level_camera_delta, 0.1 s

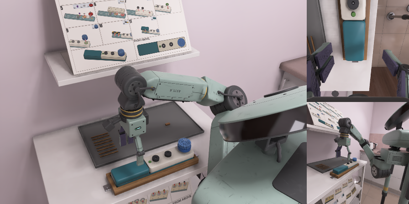R -54 617 654, 0 100 0, 46 0 -89, 90. Base. Camera 1611, 1 55 83, 100 -1 0

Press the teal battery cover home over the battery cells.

done
